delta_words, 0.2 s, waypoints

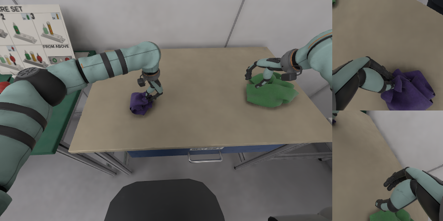R 326 349 365, 0 100 0, -39 0 92, 33, tips 12 17 104, 18 62 105, 4 62 106. L -75 453 365, -57 82 -7, -81 -58 -9, 0, tips 12 -33 105, 19 -45 106, 4 -46 106. Base. Head -3 49. Camera 630, 0 83 55, 100 -1 0

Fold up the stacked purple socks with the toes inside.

R right 0 open 1t500500500i500500500m500500500 L right 0 open 29t501516499i499481500m499485499 B500500500 E500501
